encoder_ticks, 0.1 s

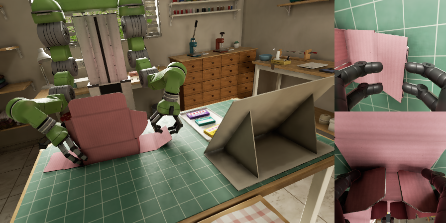R joints 8 -2 39 69 163 140 -52, 501 -113 27, -2 57 -82, -100 -3 0, 101, tips 19 -57 146, 18 60 146, -18 82 141, -18 -79 140. L joints 12 -3 51 62 138 147 24, 509 215 34, 0 -29 -96, 3 96 -29, 32, tips 18 29 130, 18 -18 128, -18 -18 128, -18 27 130. Torso joints 736. Base. Camera 1206 88 453, -89 19 -41, 25 96 -9
2140,2027,2497,2830,3899,3638,1453,101,19,-57,146,18,60,146,-18,82,141,-18,-79,140,2179,2010,2626,2756,3620,3720,2320,32,18,29,130,18,-18,128,-18,-18,128,-18,27,130,736,0,0,2048

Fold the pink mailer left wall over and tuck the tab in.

2139,2023,2482,2834,3918,3612,1464,104,18,-57,146,18,62,147,-18,79,142,-18,-78,141,2163,2006,2645,2753,3608,3747,2319,31,18,24,130,18,-23,130,-18,-23,130,-18,22,129,735,0,0,2048
